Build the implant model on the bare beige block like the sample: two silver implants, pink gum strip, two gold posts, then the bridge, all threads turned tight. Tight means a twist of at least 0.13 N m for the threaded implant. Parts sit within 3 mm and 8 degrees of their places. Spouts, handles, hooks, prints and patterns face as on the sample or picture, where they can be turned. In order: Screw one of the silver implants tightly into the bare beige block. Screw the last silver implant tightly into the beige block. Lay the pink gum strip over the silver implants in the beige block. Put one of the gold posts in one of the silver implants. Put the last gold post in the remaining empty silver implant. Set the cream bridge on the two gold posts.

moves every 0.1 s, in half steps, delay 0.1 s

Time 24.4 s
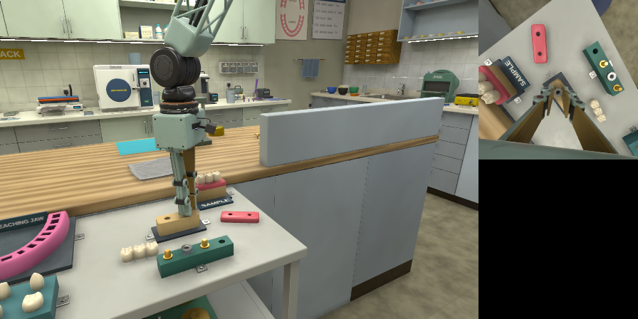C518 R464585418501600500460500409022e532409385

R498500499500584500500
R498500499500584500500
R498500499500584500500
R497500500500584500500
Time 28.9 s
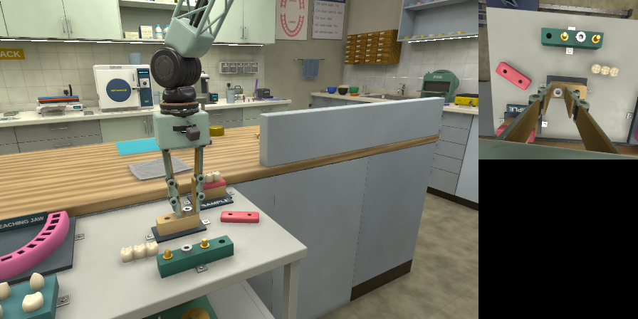C518 R464585417500600500415500447035e532409386

R500500500500418500500
R500500500500418500500
R500500500500418500500
R500500500500416500500
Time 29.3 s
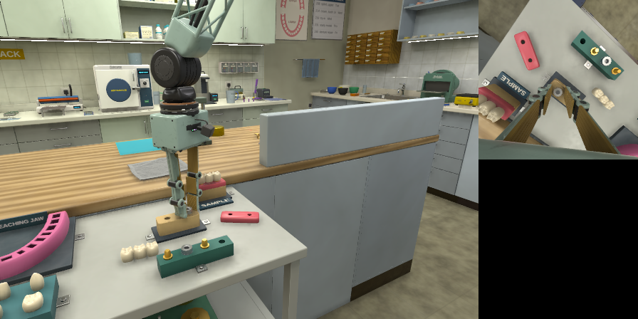C518 R464585417500600500462500407035e532410386

R500500500500416500500
R500500500500418500500
R500500500502418501500
R500500500502416501500
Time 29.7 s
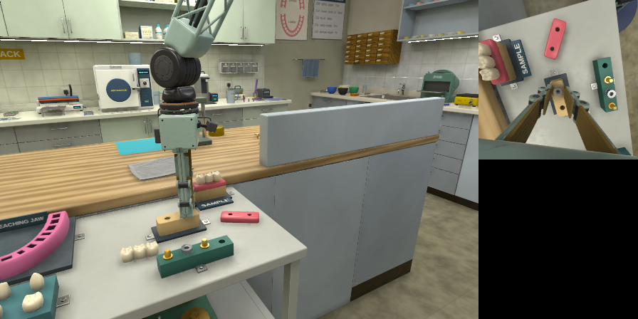C518 R464585417500600500523500403035e532410386

R500500500500416500500
R500500500500418500500
R500500500500418500500
R500500500500418500500
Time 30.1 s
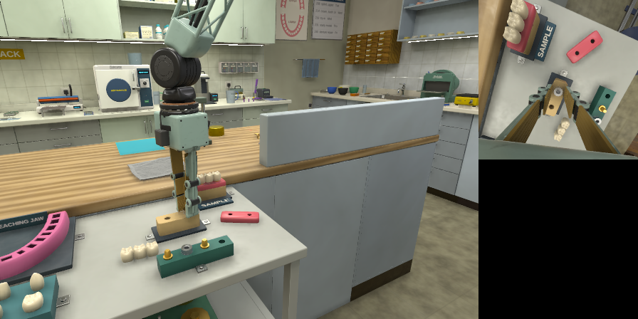C518 R464585417500600500576500435035e532409385

R500502500500418500500
R500500500500416500500
R500498500500416500500
R500500500500416500500
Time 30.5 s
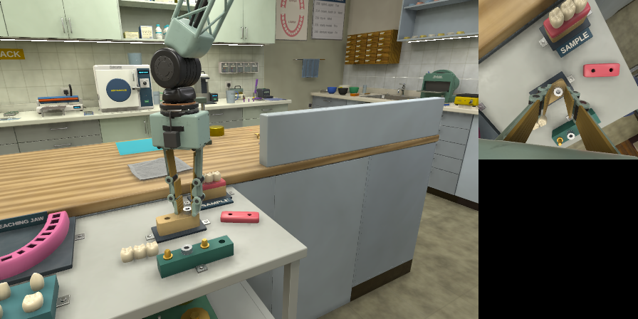C518 R464585417500600500600500491035e532410386

R500502500500418500500
R500500500500418500500
R500500500500418500500
R500500500500416500500
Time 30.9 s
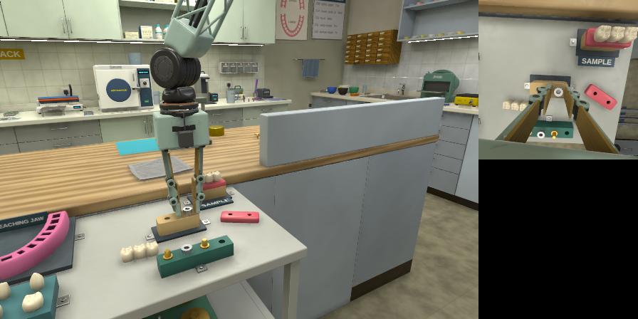C518 R464585417500600500586500551035e532410385

R500500500500436500500
R500500500500470500500
hold
R500500500500500500500
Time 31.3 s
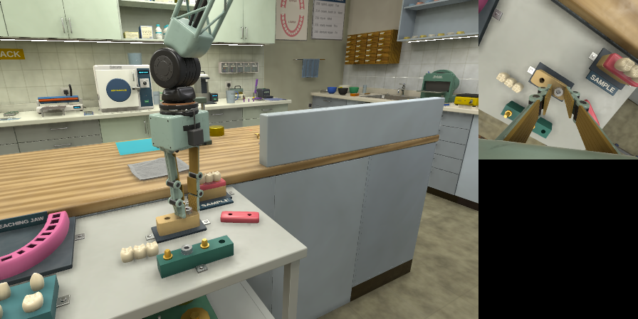C518 R464585417500600500561500579035e532410385

hold
hold
R500500500500500500465
hold
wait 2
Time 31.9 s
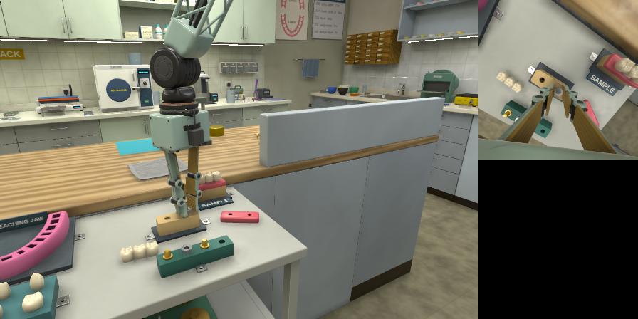C518 R464585418500600500561500579023e532410385

hold
hold
hold
hold
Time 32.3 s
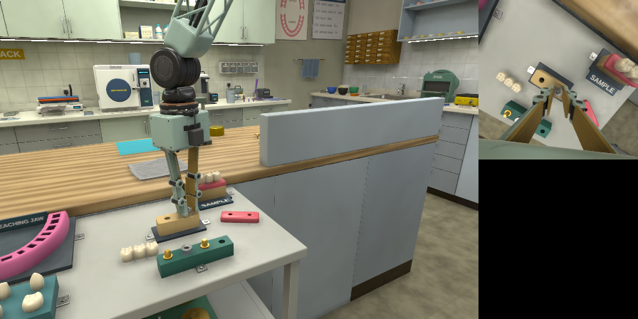C518 R464585418500600500561500579022e532410385

R498500499500518500500
R498500499500552500500
R497500500500576500500
R499500502500584500500
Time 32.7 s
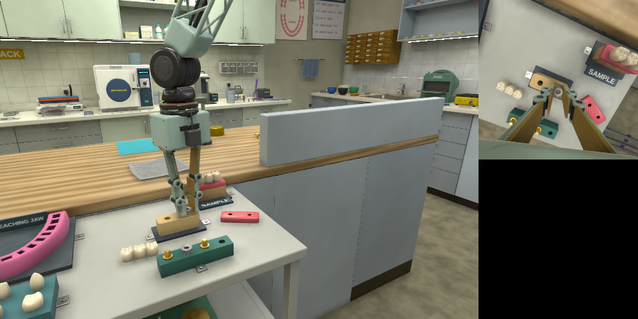C518 R464585418501600500583500555022e532410385

R499500502500584500500
R498500499500584500500
R498500499502584501500
R500500500500584500500
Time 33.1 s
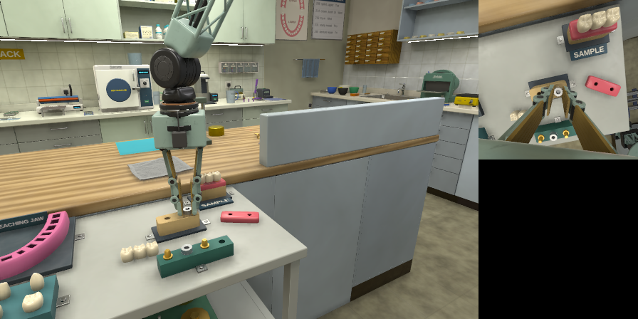C518 R464585417500600500600500496022e532410385

R500500500500584500500
R500500500500584500500
R500500500500582500500
R500500500500582500500
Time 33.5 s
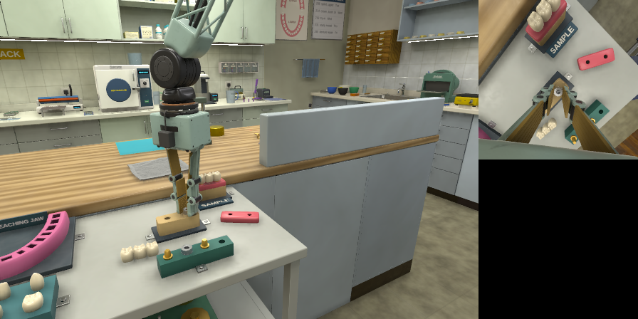C518 R464585418500600500579500438022e532410386

R500500500500582500500
R500500500500584500500
R500500500500584500500
R500500500500582500500
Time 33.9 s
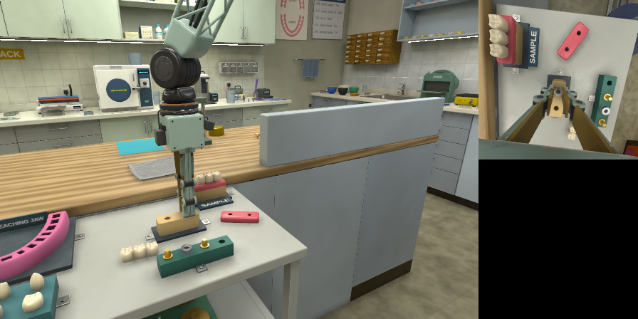C518 R464586418500600500528500404022e532410386

R500500500500582500500
R500500500500584500500
R500500500500584500500
R500500500500582500500
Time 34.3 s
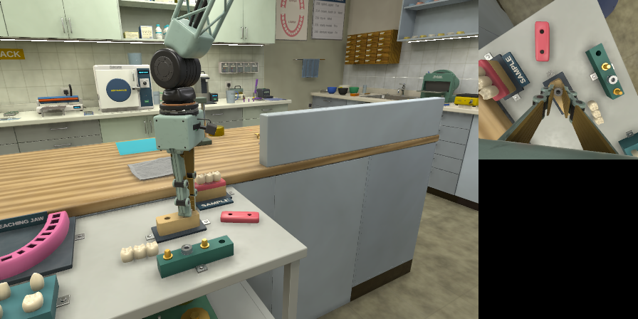C518 R464586418500600500466500406022e532410386

R500500500500582500500
R500500500500584500500
R498500499500584500500
R500500497500582500500
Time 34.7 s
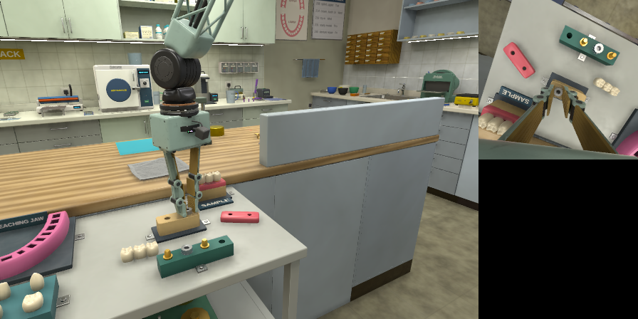C518 R464586418500600500418500443022e532410386

R498500499500582500500
R500500500500584500500
R498500499500584500500
R498500499500582500500
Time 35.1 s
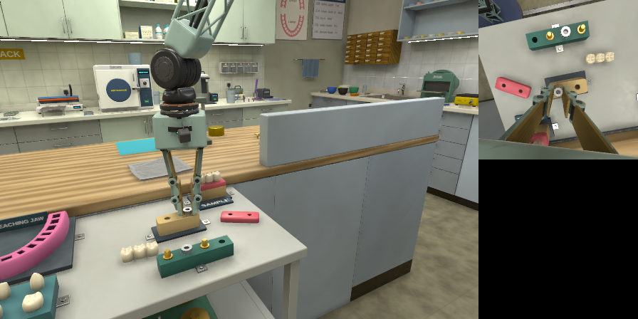C518 R464586418500600500400500502022e532410386

R498500499500582500500
R498500499500584500500
R498500499500584500500
R498500499500584500500
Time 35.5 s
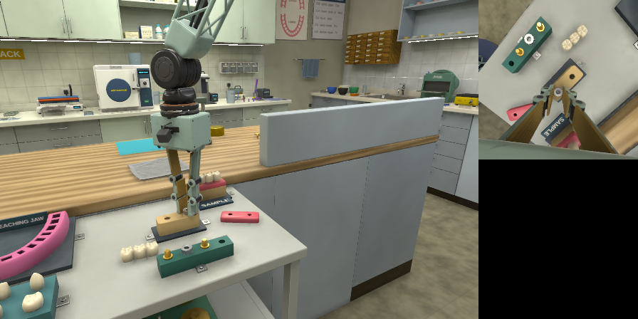C518 R464586418500600500419500559022e532410386

R498502499500586500500
R500502500500590500500
R502502501500588500500
R502502501500586500500
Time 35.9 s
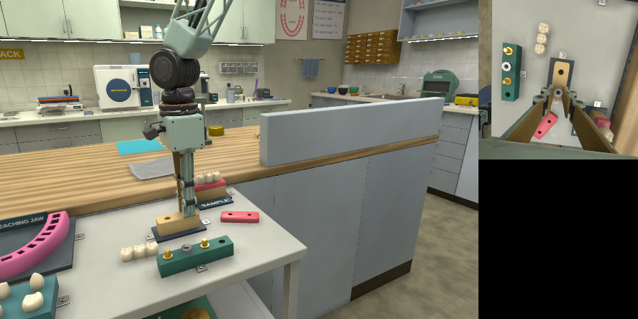C518 R464586418500600500467500594022e531410385

R500502500500588500500
R500502500500584500500
R500502500500554500500
hold
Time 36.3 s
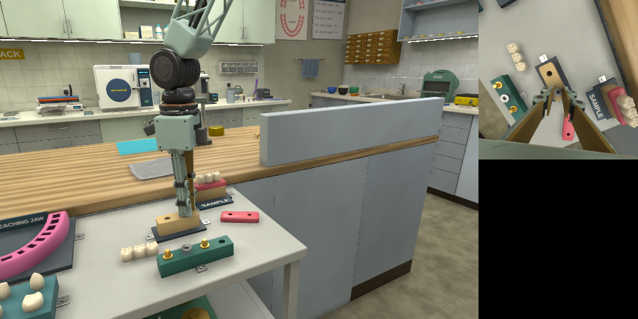C518 R464586418500600500518500598022e532410386

R501502498500508500500
hold
hold
R500502500500506500518
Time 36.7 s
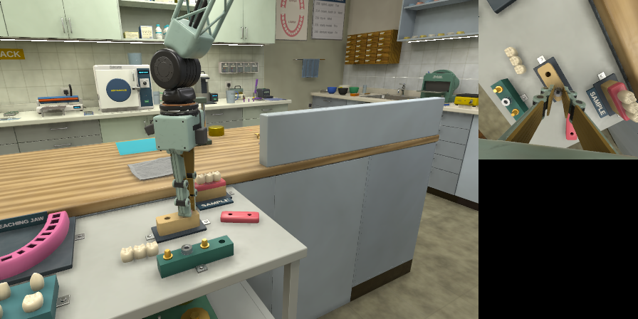C518 R464586418500600500520500598022e532410386

hold
hold
hold
R500500500
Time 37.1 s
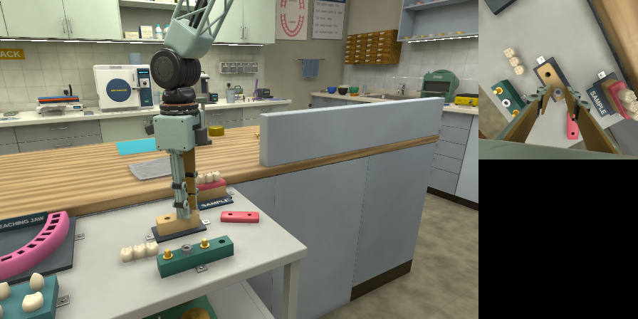C518 R464586418500600500522500598040e532410386

R500490500
R501478498500498500500
R501470496500490500500
R501472493500480500500
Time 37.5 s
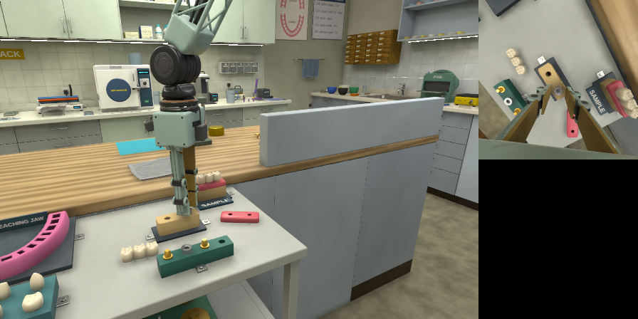C518 R464582417500600500519500598040e534408385

R501478486500460500500
R503482480500438500500
R504486475500426500500
R503490474498424499500
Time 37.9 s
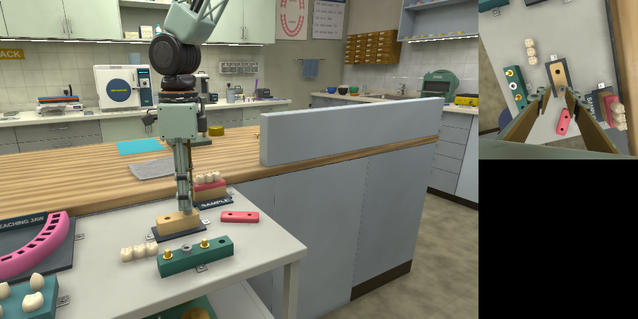C518 R465578413500600500478500598040e536404381

R503492474498424499500
R503494474500422500500
R504494473500422500500
R504496473500422500500
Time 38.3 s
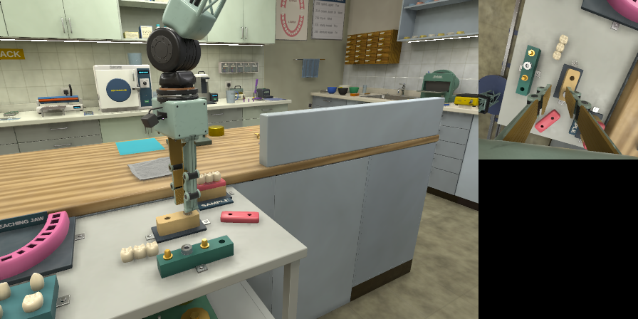C518 R466576407500600500428499570040e537402378

R504498473498424499500
R504496473498424499500
R504498473500422500500
R505500471500422500500
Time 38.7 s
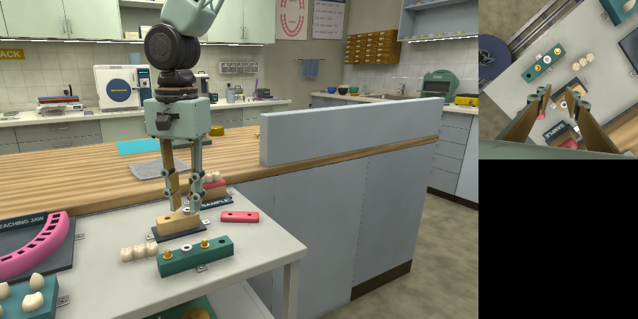C518 R466576402500600500402500519040e537400374

R505500471498424499500
R503502474498424499500
R504502473500422500500
R505502471500422500500
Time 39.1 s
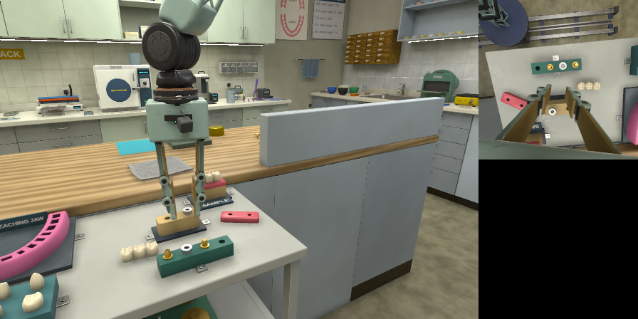C518 R467576396500600500407500462040e537399371

R505504471498422499500
R503504474498424499500
R503504474500424500500
R504504473500422500500
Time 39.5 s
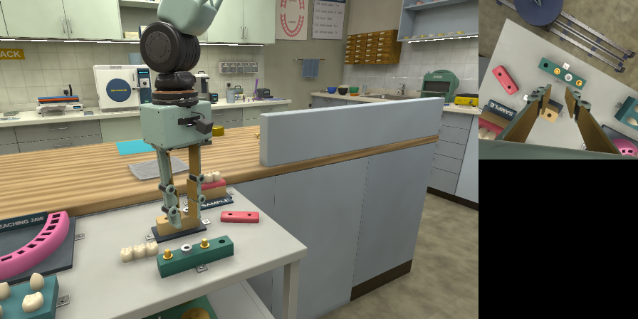C518 R468577390500600500443500418040e537399368

R504508473500422500500
R504510473498422499500
R503510474498424499500
R503512477500424500500
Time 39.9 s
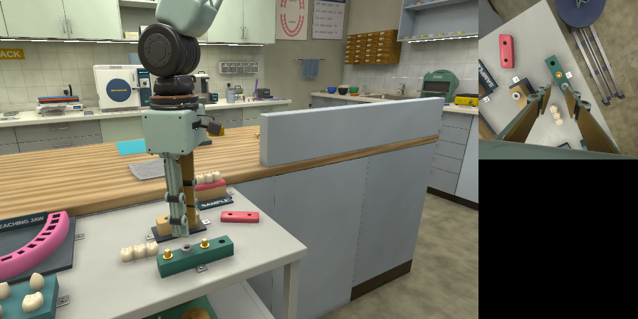C518 R469579384500600500498500400040e536399364

R505518478500428500500
R505522481500436500500
R502526488498456499500
R501528493498478499500
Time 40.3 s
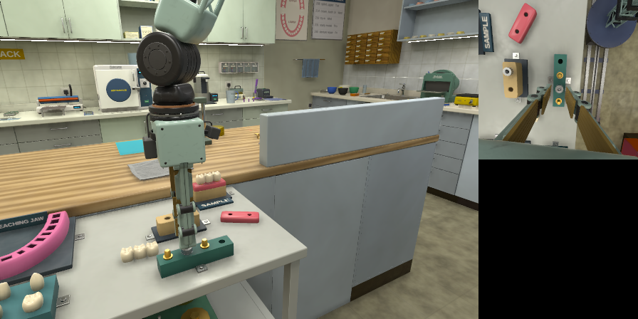C518 R470583380500600500542500409040e533401363

R500528497
R500522500
hold
R500504500499500502500
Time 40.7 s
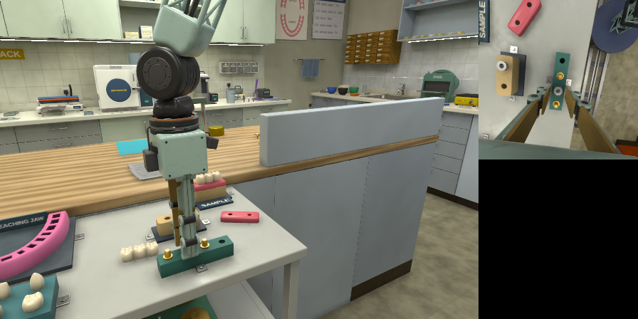C518 R470588380501600500545500411040e530403364

hold
hold
R500500500500500500460
hold
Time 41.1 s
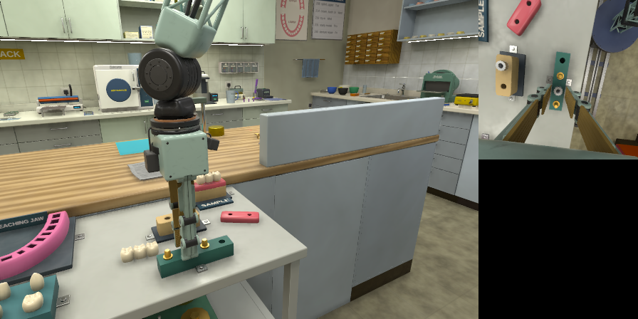C518 R470588380500600500545500411040e530403364

hold
hold
hold
hold
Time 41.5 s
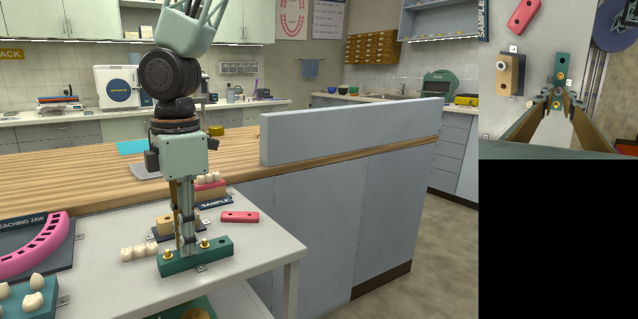C518 R470588380500600500545500411022e530403364

hold
hold
R500498500
R500486500
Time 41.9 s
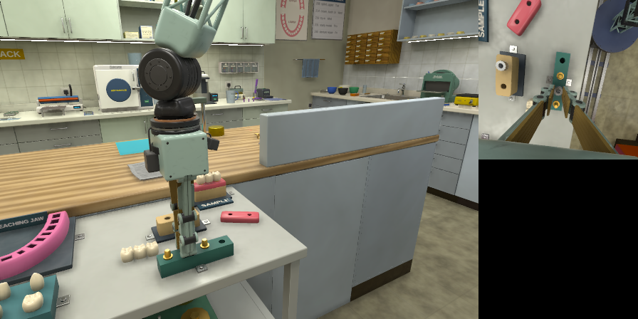C518 R470588380500600500545500411022e530403364

R500472500500498500500
R500460500500490500500
R496454505500478500500
R492456514500456500500
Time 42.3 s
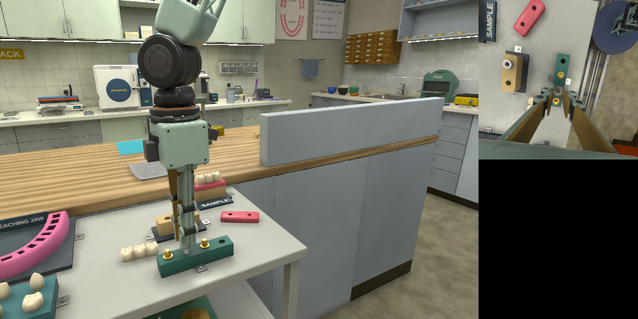C518 R470580380500600500553500415022e535399363

R486464527501434498500
R481476536501424498500
R477482541500424500500
R476488542500424500500
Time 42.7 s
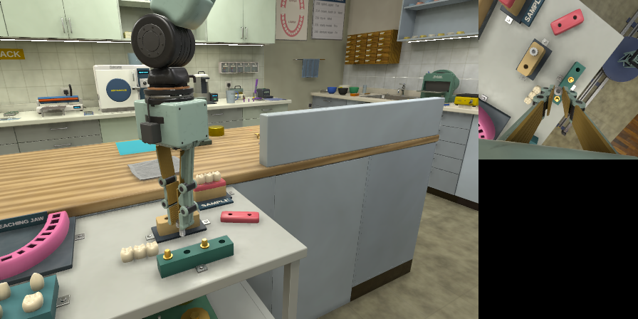C518 R466574387500600500588499453022e537398366

R475490544500424500500
R475494544502422501500
R475498544502422501500
R476500542500422503500
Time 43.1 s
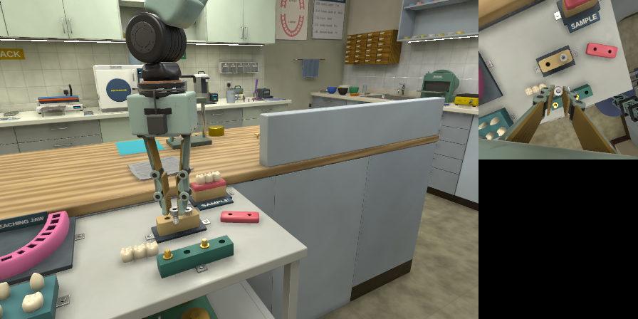C518 R461572396501600499600499509022e535401371

R477502545500422503500
R477502545502424501500
R475504544502424501500
R476512542502430501500
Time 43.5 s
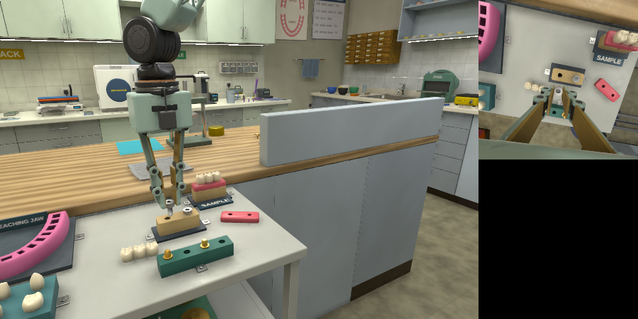C518 R455573406501600499579500562022e533405376

R479516539500442503500
R486518524500464503500
R494518511503486503500
R499510502
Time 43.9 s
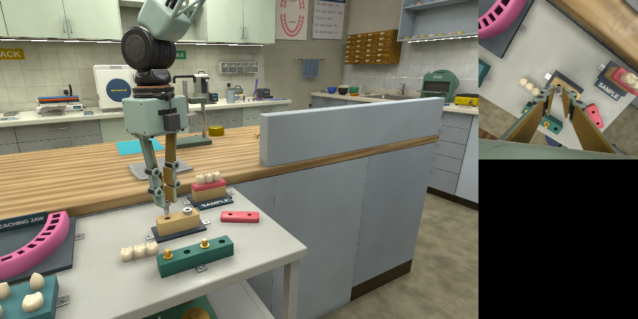C518 R452577411501600499558500582022e530409380

R500502500502500501500
hold
hold
R500506500
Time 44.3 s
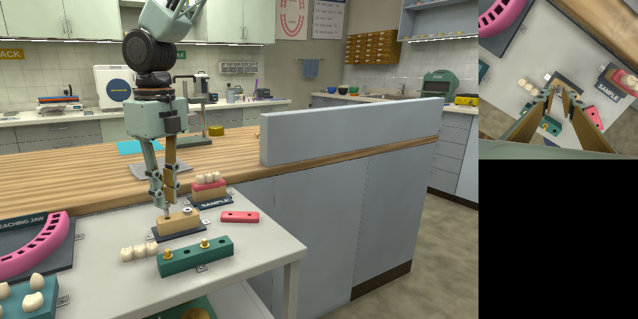C518 R452577411500600500557500582022e530409380

R500510500
R500516500
R501518498
R500520500
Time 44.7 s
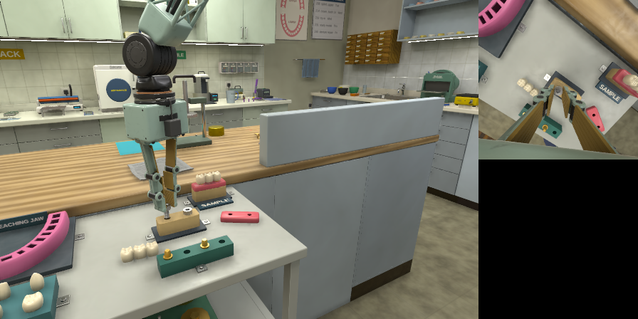C518 R452580411500600500558500582022e528411380

R500520500
R500518500
R500514500
hold
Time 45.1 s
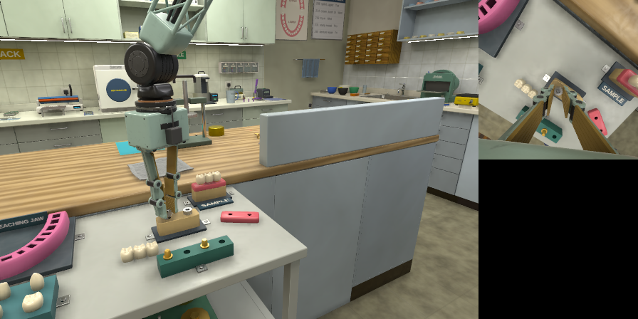C518 R453583411500600500558500582022e527413381

hold
R498506499500534500500
R498506499500568500500
R498506499500584500500
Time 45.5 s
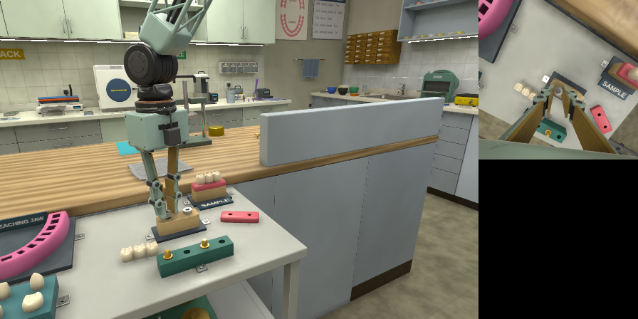C518 R452583411500600500575500566022e527413381

R498506499500584500500
R498506499500584500500
R498506499500584500500
R500504500500584500500
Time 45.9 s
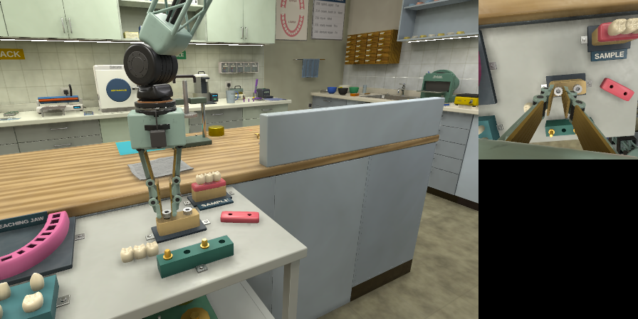C518 R452583411500600500600500509022e527413381

R500504500500584500500
R500504500500586500500
R500504500500586500500
R500504500500584500500
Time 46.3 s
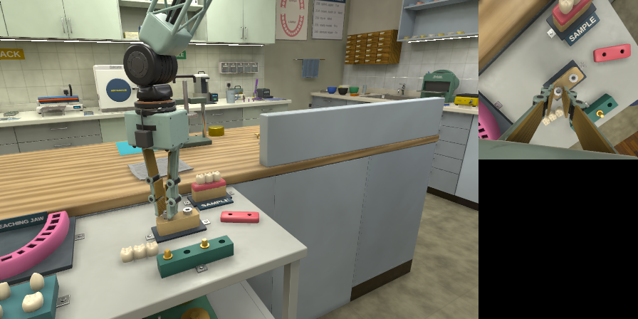C518 R452583411500600500586500449022e527413381

R500504500500584500500
R500504500500584500500
R500504500500584500500
R500504500500584500500
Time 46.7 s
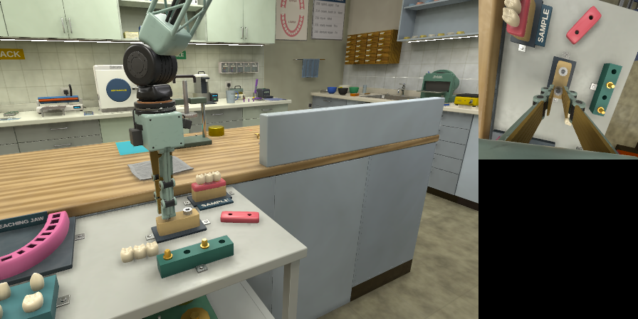C518 R452583411500600500541500409022e527413381

R500504500500584500500
R500504500500586500500
R501504498500586500500
R501504498500584500500
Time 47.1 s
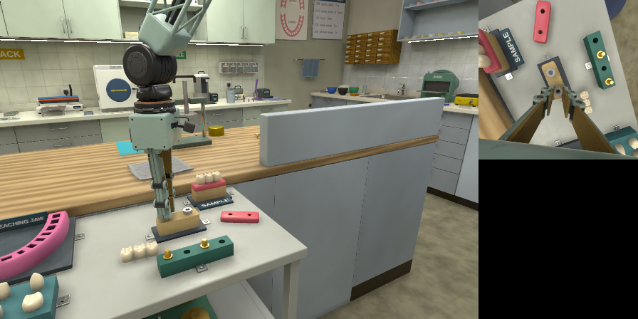C518 R452584412500600500479500402022e527413381

R501504498500584500500
R501504498500584500500
R501504498500584500500
R501504498500584500500
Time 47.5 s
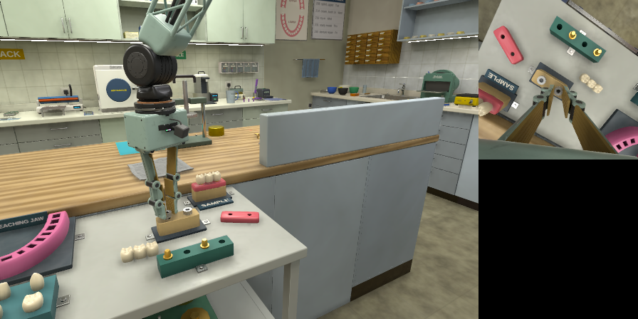C518 R452584412500600500426500432022e527413381

R501504498500584500500
R500504497500586500500
R500504497500586500500
R500506497500584500500
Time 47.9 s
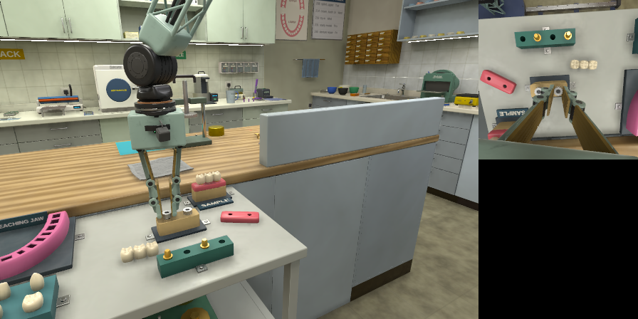C518 R452584412500600500401500488022e527413381

R500506497500584500500
R500506497500584500500
R500506497500584500500
R500506497500584500500
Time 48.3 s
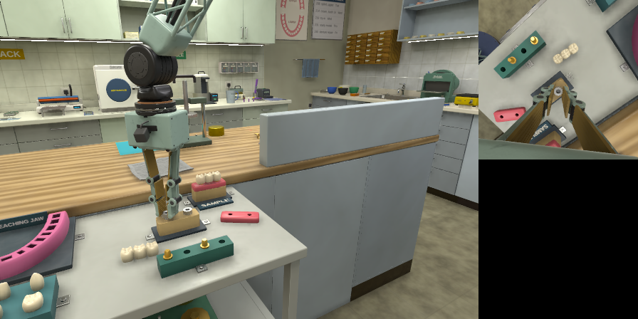C518 R452584412500600500412500548022e527413381

R500506497500584500500
R500506497500584500500
R498506499500586500500
R498506499500586500500
